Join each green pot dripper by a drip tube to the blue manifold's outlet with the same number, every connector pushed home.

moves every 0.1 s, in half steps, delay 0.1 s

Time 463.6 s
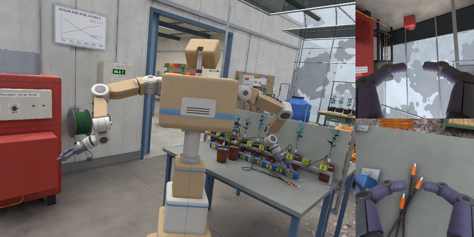C510 R691635604551572453433499426025t500479630i500520631e667537614 L361611524417551478525500403025t500521630i500480631e397533566

hold
hold
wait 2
R501496503
hold
hold
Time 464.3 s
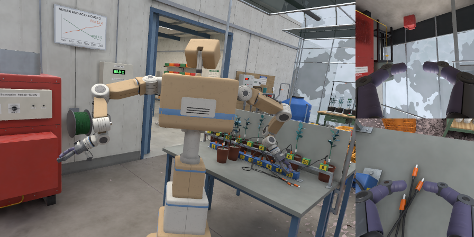C510 R691635605553571453434500425025t500479630i500520631e666540614 L361611524417550478525500403025t500521630i500480631e397533566

hold
R495510506495510496500
R491522509493520492500e475554532
R487534514489528491500e463558562
R487542518485532489500e446566581
R488542521487528490500e434570578
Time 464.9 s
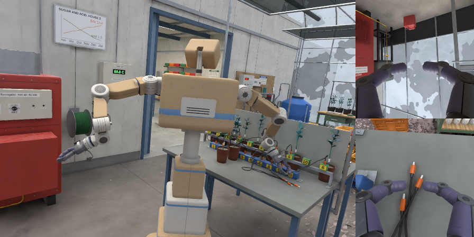C510 R689640606549566443424500435025t500479630i500520631e662549621 L361611524417551478525500403025t500521630i500480631e397533566

R488540517489524491500
R496534505493516492500
R501528492
R504522486501500498500
R506514487
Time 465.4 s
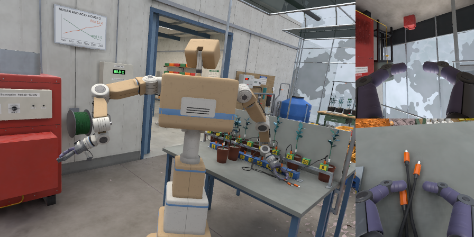C510 R687650608541557429413500450025t500479630i500520631e645564636 L361611525417551478525500403025t500521630i500480631e397533566

R507510484
R508506477t500500501
R510500474
R511498476
R507500484
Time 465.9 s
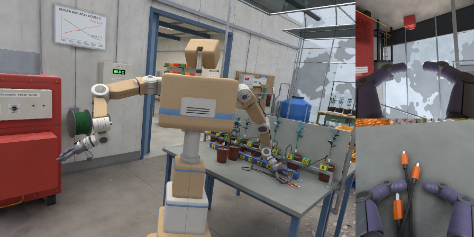C510 R689652603542557430414501449024t500479630i500520631e645565633 L361611524417551478525500403025t500521630i500480631e397533566

R504500491
R502500496
hold
hold
Rt500505500i500495500
